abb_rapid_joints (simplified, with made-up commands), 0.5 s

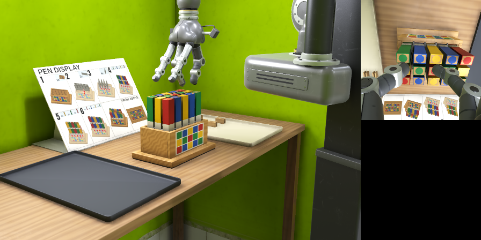R joints 5 17 23 126 -19 46 -101, 455 125 242, -4 3 -100, -37 93 4, 40, tips 0 -32 176, 30 122 159, 0 31 178, -30 120 161. Torso joints 836. Base. Camera -644 863 433, 82 -53 -24, -54 -84 0
MoveAbsJ [4.6,17.4,22.7,125.6,-18.6,46.4,-101.3], v10, fine, tool0;
g_MoveTo 39.8;
Set_thumb [0.0,-32.5,176.0];
Set_index [30.3,122.5,159.1];
Set_middle [0.0,30.7,178.0];
Set_ring [-30.3,120.2,161.0];
Set_torso [836.5];
Set_base [0.0,0.0,0.0];

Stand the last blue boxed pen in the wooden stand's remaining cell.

MoveAbsJ [9.3,1.9,24.5,133.6,-12.1,54.1,-112.2], v200, fine, tool0;
g_MoveTo 40.2;
Set_thumb [0.0,-33.0,175.9];
Set_index [30.3,125.5,156.0];
Set_middle [0.0,30.8,177.9];
Set_ring [-30.3,124.7,156.7];
